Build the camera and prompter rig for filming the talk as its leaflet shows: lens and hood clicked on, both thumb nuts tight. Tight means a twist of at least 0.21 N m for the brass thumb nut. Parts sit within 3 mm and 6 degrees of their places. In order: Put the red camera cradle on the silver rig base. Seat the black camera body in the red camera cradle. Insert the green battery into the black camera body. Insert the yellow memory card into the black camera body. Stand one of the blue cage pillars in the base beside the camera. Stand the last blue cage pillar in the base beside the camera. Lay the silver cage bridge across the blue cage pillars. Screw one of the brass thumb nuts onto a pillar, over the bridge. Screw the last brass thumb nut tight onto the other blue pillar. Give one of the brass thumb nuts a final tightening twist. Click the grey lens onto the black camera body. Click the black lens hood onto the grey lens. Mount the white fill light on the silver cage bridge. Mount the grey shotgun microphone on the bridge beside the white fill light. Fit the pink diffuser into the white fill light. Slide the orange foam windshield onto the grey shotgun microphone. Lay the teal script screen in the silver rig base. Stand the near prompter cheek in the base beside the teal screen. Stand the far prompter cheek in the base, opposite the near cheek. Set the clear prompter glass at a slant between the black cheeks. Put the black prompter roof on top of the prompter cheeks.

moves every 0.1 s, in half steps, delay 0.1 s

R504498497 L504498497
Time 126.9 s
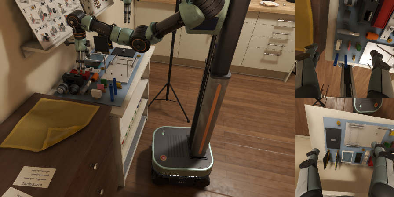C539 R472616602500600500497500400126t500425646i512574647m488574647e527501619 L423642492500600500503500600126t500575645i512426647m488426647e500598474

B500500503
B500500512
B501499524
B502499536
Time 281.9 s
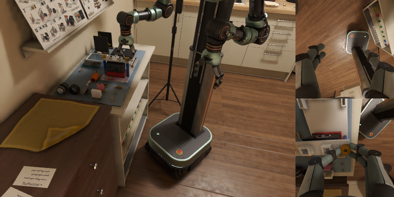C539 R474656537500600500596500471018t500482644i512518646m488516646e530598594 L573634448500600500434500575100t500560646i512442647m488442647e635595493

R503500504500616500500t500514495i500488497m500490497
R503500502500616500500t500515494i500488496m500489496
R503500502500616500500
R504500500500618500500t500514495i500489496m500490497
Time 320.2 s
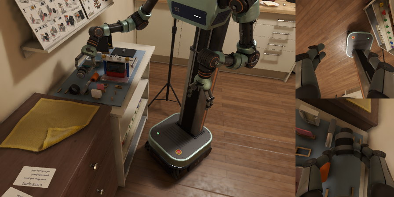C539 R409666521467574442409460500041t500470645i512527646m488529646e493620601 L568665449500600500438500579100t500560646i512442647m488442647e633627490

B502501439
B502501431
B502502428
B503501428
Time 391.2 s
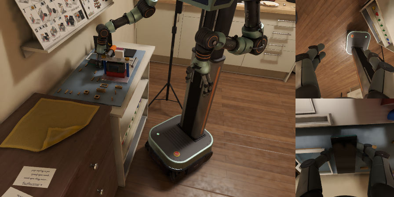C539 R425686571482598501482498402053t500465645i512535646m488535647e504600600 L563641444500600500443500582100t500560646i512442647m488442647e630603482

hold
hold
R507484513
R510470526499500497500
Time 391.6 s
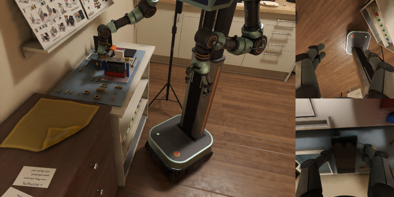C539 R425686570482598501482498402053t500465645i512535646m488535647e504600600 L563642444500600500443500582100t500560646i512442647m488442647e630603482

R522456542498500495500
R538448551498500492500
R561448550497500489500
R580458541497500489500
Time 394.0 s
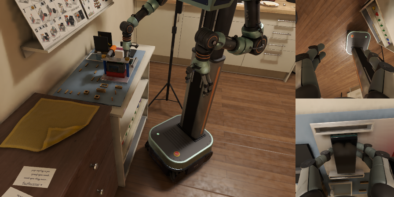C539 R470686583498600498481497402053t500465645i512535646m488535647e526588625 L563641444500600500443500582100t500560646i512442647m488442647e630603482

hold
R502500501
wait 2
Rt500518496i500487498m500486497
Rt500506499i500495499m500495499
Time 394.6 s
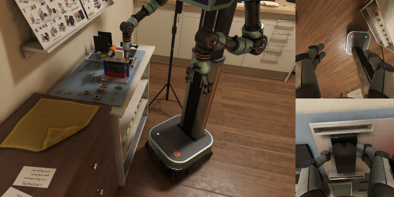C539 R470687583498600498481497402053t500465645i512535646m488535647e526588625 L563642444500600500443500582100t500560646i512442647m488442647e630603482

Rt500499500i500501500m500501500
Rt500498500i500502500m500502500
Rt500497500i500503500m500503500
R503496499t500496500i500504500m500504500
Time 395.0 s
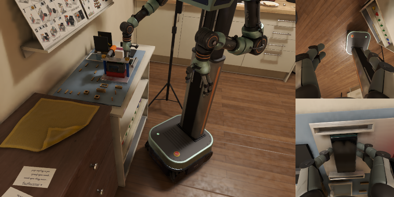C539 R470687583498600498481497402058t500462645i512537646m488537647e526588625 L563641444500600500443500582100t500560646i512442647m488442647e630603482

R503480499t500496500i500504500m500504500
R497462501t500504500i500496500m500495500
R484452505t500512500i500488500m500488500
R469452510m500488500
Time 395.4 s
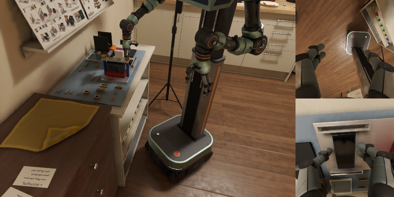C539 R469681583498600498481497402059t500461645i512538646m488537647e525585628 L563641444500600500443500582100t500560646i512442647m488442647e630603482

R447462516t500512500i500488500m500488500
R436476519t500512500i500488500m500488500
R443488516t500503500i500499500m500499500
R463498509t500506498i500495499m500495498
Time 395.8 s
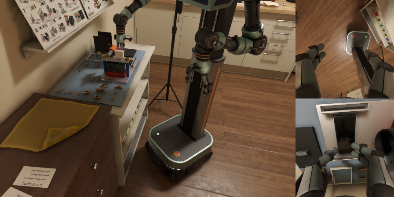C539 R457675587498600498481497402029t500477645i512523646m488522647e513578632 L563641444500600500443500582100t500560646i512442647m488442647e630603482

R484502505t500503500i500497500m500496500
R497500501t500504500
Rt500503501i500496501m500497501
Rt500505499i500496499m500496499
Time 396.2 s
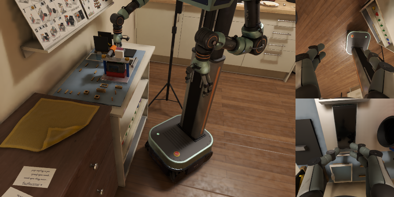C539 R454675588498600498481497402023t500480645i512520646m488519647e512579631 L563641444500600500443500582100t500560646i512442647m488442647e630603482

Rt500513495i500489496m500489496
Rt500500501i500499500m500499500
Rt500496502m500502501
hold
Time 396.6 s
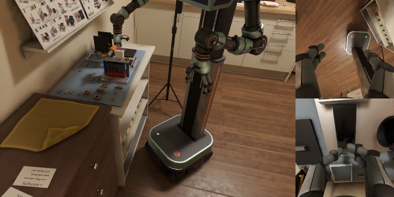C539 R454675588498600498481497402011t500486644i512514645m488514645e512579631 L563641444500600500443500582100t500560646i512442647m488442647e630603482

R501498498
Rt500499500
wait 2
B501501496
R503498499 B505506486
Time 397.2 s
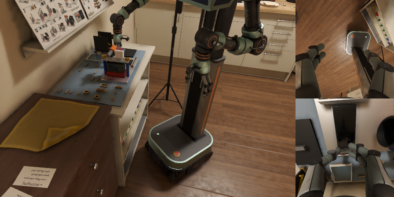C539 R454675588498600498481497402018t500482646i512517646m488517646e512579631 L563641444500600500443500582100t500560646i512442647m488442647e630603481

B511512472
B517518457
B521522446
B525526437
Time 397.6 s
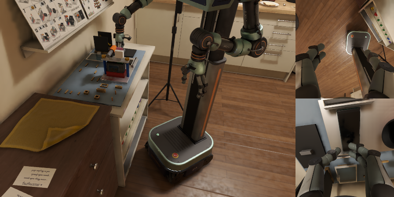C539 R459675592498600498471497404019t500482646i512517646m488517646e523579629 L554641439500600500451500587100t500560646i512442647m488442647e622603466

B527528431
B529530425
B529529426
B527527432
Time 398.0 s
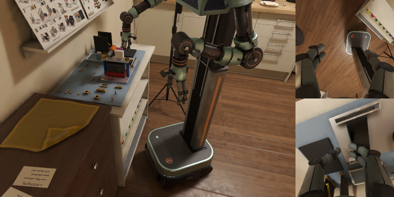C539 R471675599497600498452497412019t500481646i512517646m488517646e541579622 L531641429500600500470500595100t500560646i512442647m488442647e603603442

B524524439
B521521446
B515516460
B510511473
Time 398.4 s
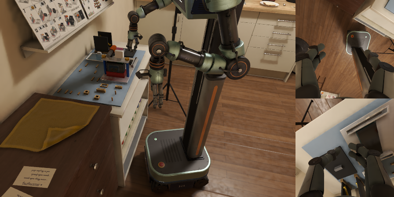C539 R480675602497600499439497421019t500481646i512517646m488517646e551579615 L513642425500600500486500599100t500560646i512442647m488442647e589603429

B504505488
hold
hold
hold
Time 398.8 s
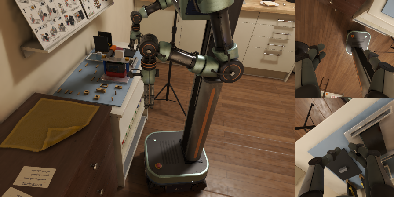C539 R483675603497600499435497424019t500481646i512517646m488517646e555579613 L507642425500600500491500600100t500560646i512442647m488442647e584603424

hold
hold
R484490507501498503500
R468482521502494505500
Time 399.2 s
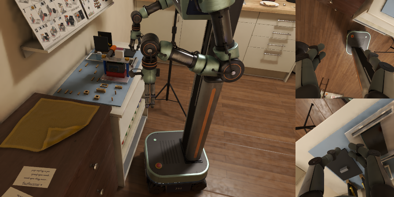C539 R483675603497600499435497424019t500481646i512517646m488517646e554579613 L507642425500600500491500600100t500560646i512442647m488442647e584603424

R447472537503488511500
R433464550505484516500
R425460556507482520500
R422458557509478521500
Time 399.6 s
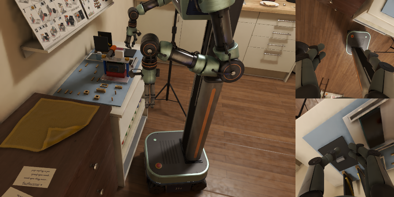C539 R473670611489599500441494419019t500481646i512517646m488517646e550576616 L507641425500600500491500600100t500560646i512442647m488442647e584603424

R421456559511476525500
R424456563513476526500
R425460563513476526500
R424464563514476524500
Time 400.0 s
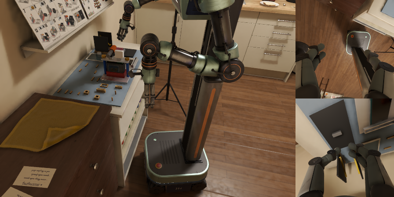C539 R455661624473596505457492410019t500481646i512517646m488517646e543571620 L507641425500600500491500600100t500560646i512442647m488442647e584603424

R421470563515478522500
R420478561515482522500
R417486554514484520500
R423494544512486516500
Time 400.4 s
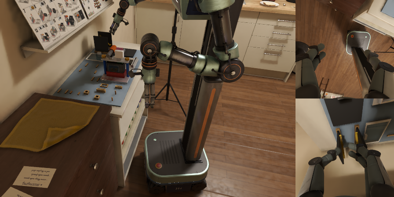C539 R438655638456589508473495404019t500481646i512517646m488517646e536574618 L507641425500600500491500600100t500560646i512442647m488442647e584603424

R440500528508490509500
R464502514506494506500
R484500505
hold
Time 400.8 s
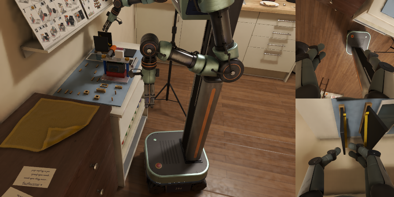C539 R423655645448585509482499402019t500481646i512517646m488517646e524580611 L507642425500600500491500600100t500560646i512442647m488442647e584603424

R504498497
hold
hold
hold
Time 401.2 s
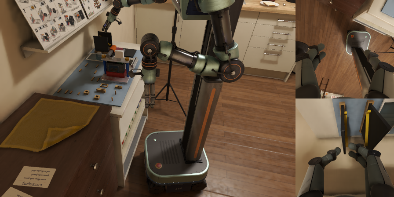C539 R423655645448585509482500402019t500481646i512517646m488517646e524581611 L507641425500600500491500600100t500560646i512442647m488442647e584603424

R501496498
hold
R503494499
R503492499
R503494499
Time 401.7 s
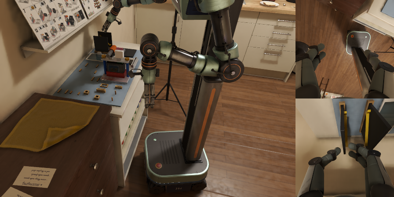C539 R423655645448585509482500402019t500481646i512517646m488517646e524580611 L507642425500600500491500600100t500560646i512442647m488442647e584603424

hold
hold
R500508500502500501500
R499518502
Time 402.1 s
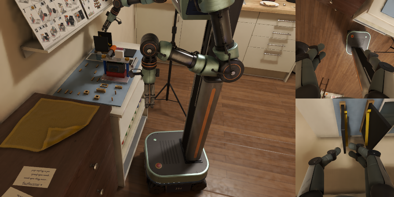C539 R423655646448585510482500402019t500481646i512517646m488517646e524580611 L507641425500600500491500600100t500560646i512442647m488442647e584603424

R497524501
R497524498t500504500i500496500m500496500
R497522498t500505500i500495500
R497516501t500505500m500495500
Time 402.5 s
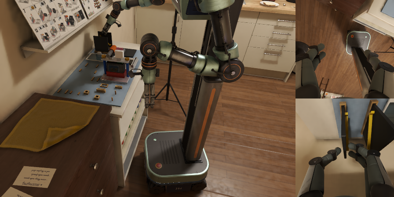C539 R422661646448585510482500402013t500484646i512515647m488515646e519583607 L507641425500600500491500600100t500560646i512442647m488442647e584603424

Rt500505500i500495500m500495500
R501500498t500505500i500495500m500495500
Rt500505500i500495500m500495500
R503496499t500501500i500499500m500499500
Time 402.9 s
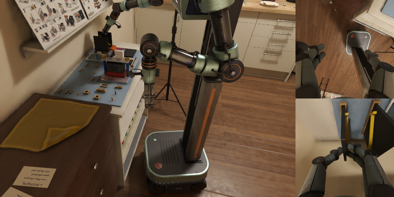C539 R422662646448585510482500402006t500488646i512511647m488511647e518584606 L507641425500600500491500600100t500560646i512442647m488442647e584603424

R503486499t500513493i500490495m500490495
R501476498t500525485i500481490m500481490
R501472498t500533477i500474485m500474485
R504474497t500532479
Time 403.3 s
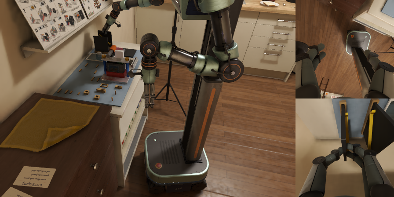C539 R421659646448585510482500402002t500490645i512509646m488509646e519583607 L507642425500600500491500600100t500560646i512442647m488442647e584603424

Ri500474486
R501490498
hold
R501496498
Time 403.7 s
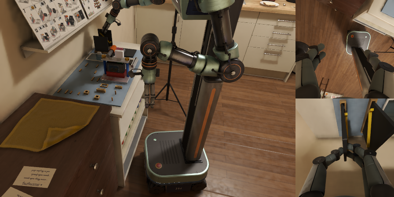C539 R422657646448585510482500402001t500491645i512509646m488509646e521582609 L507641425500600500491500600100t500560646i512442647m488442647e584603424

hold
hold
hold
R505496498
hold
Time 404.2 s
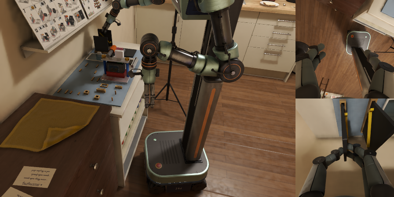C539 R422657646448585510482500402001t500491645i512509646m488509646e521582609 L507641425500600500491500600100t500560646i512442647m488442647e584603424

hold
R501496498
hold
R508492491500504500500
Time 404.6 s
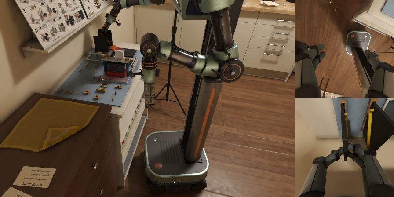C539 R422657646448585510482500402001t500491645i512509646m488509646e521582609 L507641425500600500491500600100t500560646i512442647m488442647e584603424

R517486478498510499500
R529478461497516498500
R539472444496524495500
R546470434495532493500
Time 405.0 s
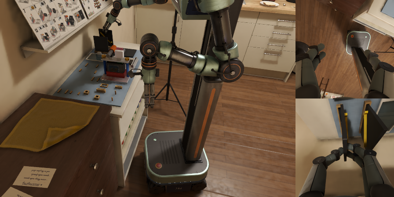C539 R425655642449585513475499403001t500491645i512509646m488509646e527581611 L507642425500600500491500600100t500560646i512442647m488442647e584603424

R549472429493538492500
R554472425492546493500
R559474420492552493500
R564476419495556493500
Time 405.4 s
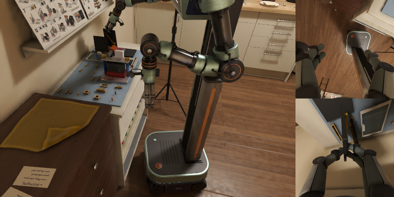C539 R437649626460589523446497416001t500491645i512509646m488509646e538578615 L507641425500600500491500600100t500560646i512442647m488442647e584603424

R567478418497560494500
R568484419500562496500
R570492420502562497500
R570498420503562499500
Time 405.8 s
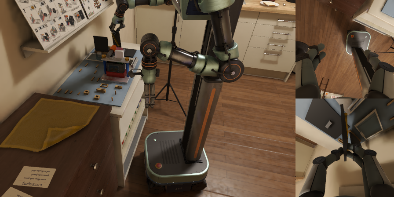C539 R449646611474590535418498442001t500491644i512509646m488509646e542585609 L507641425500600500491500600100t500560646i512442647m488442647e584603424

R572504421506560501500
R574510422508558502500
R575514423511554501500
R572516428511546501500
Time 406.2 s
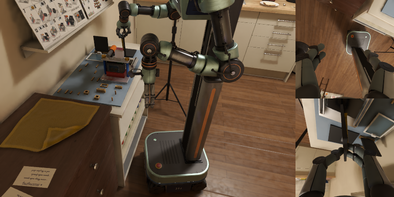C539 R465647595491588546401498483001t500491644i512509646m488509646e547601588 L507641425500600500491500600100t500560646i512442647m488442647e584603425

R567518434510538503500
R554516450508528502500
R538512464506518501500
R521506482502510501500
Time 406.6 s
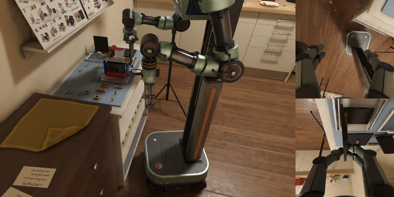C539 R479650582503585553401496512001t500491644i512509646m488509646e556608562 L507642425500600500491500600100t500560646i512442647m488442647e584603425

R508502493500504500500
R503500499
hold
hold
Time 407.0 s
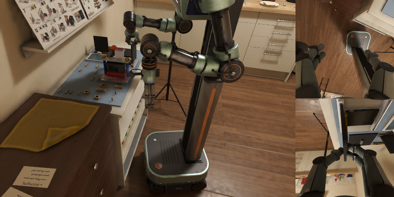C539 R482652579505584553401496516001t500491644i512509646m488509646e557608557 L507642425500600500491500600100t500560646i512442647m488442647e584603424

hold
hold
Rt500530480i500474485m500474485
R499500502
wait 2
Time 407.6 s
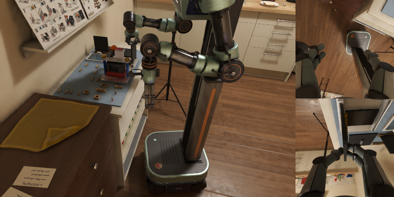C539 R482652580505584553401496516001t500491644i512509646m488509646e557608558 L507642425500600500491500600100t500560646i512442647m488442647e584603424

hold
R503504502499498502500
R506512506498496503500
R506516506
R503516504
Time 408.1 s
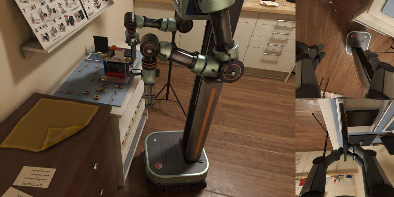C539 R482654580504585553401495515001t500491644i512509646m488509646e559608559 L507642425500600500491500600100t500560646i512442647m488442647e584603424

R500518500
R500520500
R500518500
R502514501
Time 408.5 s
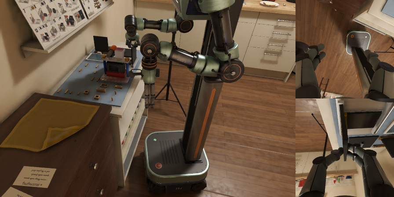C539 R482658581503585553401495514001t500491644i512509646m488509646e559608559 L507642425500600500491500600100t500560646i512442647m488442647e584603424

hold
hold
hold
Rt500523487i500479490m500480490
Rt500508496i500493497m500493497
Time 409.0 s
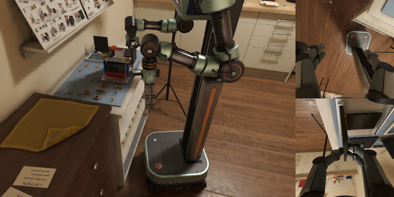C539 R482659580503585553401495514002t500490644i512510646m488510646e559608559 L507642425500600500491500600100t500560646i512442647m488442647e584603424

Rt500499500i500501500m500501500
Rt500498500i500502500m500502500
Rt500497500i500503500m500503500
R502498501t500497500i500503500m500503500
R500480496
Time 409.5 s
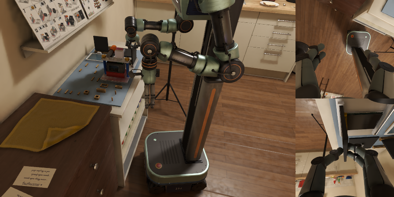C539 R482659581503585553401495514008t500487645i512512646m488512646e559608559 L507642425500600500491500600100t500560646i512442647m488442647e584603424

R498460492500498500500t500496500i500504500m500504500
R483446506497488498500
R462444527493476496500t500496501i500503500m500503500
R443444548491462495500
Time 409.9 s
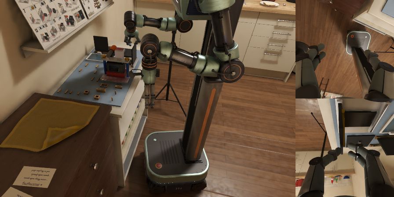C539 R479651581501586551400496508015t500484645i512516646m488516646e558608560 L507642424500600500491500600100t500560646i512442647m488442647e584603424

R430452559489450496500
R421466563489442496500
R413480561490434497500
R410500557494430499500
